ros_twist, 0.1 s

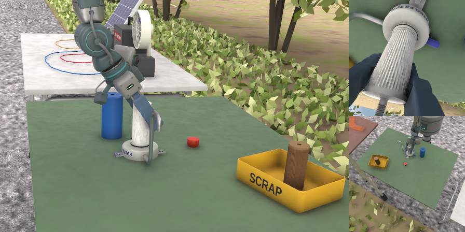R 570 154 881, 56 15 -82, -27 96 -1, 42. Camera 477 -971 1250, 13 94 -30, 99 -12 6

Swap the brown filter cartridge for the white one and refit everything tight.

twist: {linear: {x: 0.009, y: 0.003, z: 0.038}, angular: {x: 0.00, y: 0.00, z: 0.00}}
gripper: {position: 0.068}
